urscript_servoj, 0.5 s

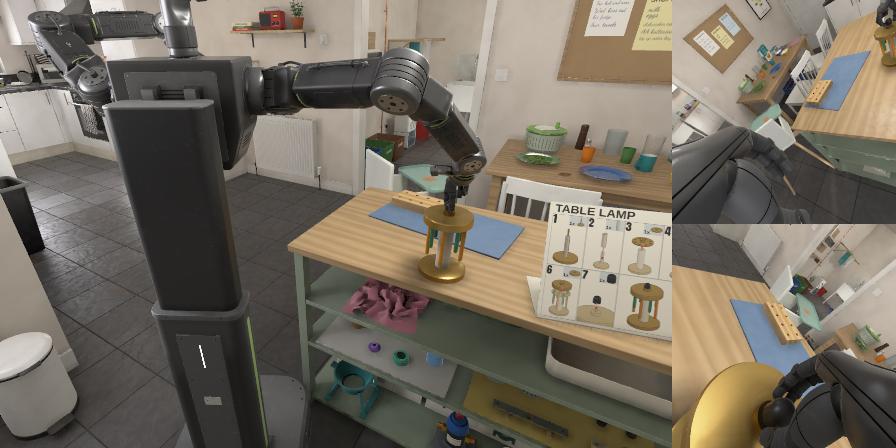R joints 74 129 -117 89 -28 32 101, 130 -655 1042, -1 -1 -100, 99 -11 -1, 27, tips 13 19 105, 20 59 106, 5 59 105, -8 34 55, -18 33 49. L joints 129 50 -112 106 124 -55 -13, 480 123 1332, -1 -2 -100, -46 89 -1, 37, tips 12 -14 105, 19 -64 105, 5 -64 105, -8 -34 55, -18 -33 50. Torso joints 900. Base. Camera -842 -379 1476, 89 4 -45, 4 -100 -1
servoj([1.2872, 2.2580, -2.0391, 1.5516, -0.4862, 0.5510, 1.7604]) # right
rq_move(168) # right
set_thumb([0.013, 0.019, 0.105]) # right
set_index([0.020, 0.059, 0.106]) # right
set_middle([0.005, 0.059, 0.105]) # right
set_ring([-0.008, 0.034, 0.055]) # right
set_little([-0.018, 0.033, 0.049]) # right
servoj([2.2428, 0.8806, -1.9578, 1.8543, 2.1675, -0.9633, -0.2319]) # left
rq_move(137) # left
set_thumb([0.012, -0.014, 0.105]) # left
set_index([0.019, -0.064, 0.105]) # left
set_middle([0.005, -0.064, 0.105]) # left
set_ring([-0.008, -0.034, 0.055]) # left
set_little([-0.018, -0.033, 0.050]) # left
set_torso([0.900])
set_base([0.000, 0.000, 0.0000])

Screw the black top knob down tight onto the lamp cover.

servoj([1.4766, 2.0020, -2.1045, 1.0815, -0.5806, 1.3250, 1.0199]) # right
rq_move(204) # right
set_thumb([0.013, 0.025, 0.105]) # right
set_index([0.020, 0.053, 0.106]) # right
set_middle([0.005, 0.054, 0.105]) # right
set_little([-0.018, 0.032, 0.050]) # right
servoj([2.2437, 0.8822, -1.9583, 1.8556, 2.1666, -0.9635, -0.2318]) # left
set_thumb([0.013, -0.014, 0.105]) # left
set_index([0.020, -0.065, 0.105]) # left
set_little([-0.018, -0.033, 0.049]) # left
set_base([0.000, 0.000, -0.0002])
